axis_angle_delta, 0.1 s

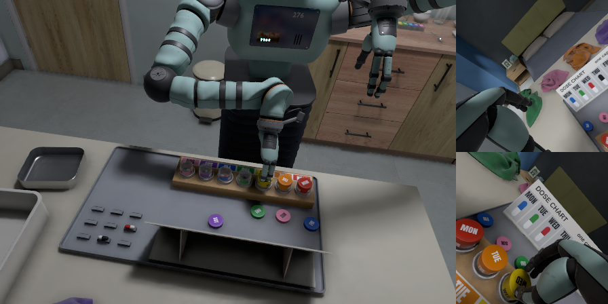R 469 -45 88, 0 0 -100, 99 -15 0, 23, tips 13 22 105, 18 57 105, 4 57 105. L 474 108 391, 0 0 -100, -100 0 0, 81, tips 13 10 103, 18 -89 104, 3 -90 105. Base. Camera 1042 -196 721, -71 5 -70, 0 100 7

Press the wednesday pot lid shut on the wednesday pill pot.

right position: 0.0 0.0 -0.6; gripper: 2.1; thumb: 0.0 0.1 0.0; index: 0.0 0.0 0.0; middle: 0.0 0.0 0.0
left rotation: 0.98 0.20 -0.06 0.1
base: 0.0 0.0 0.0
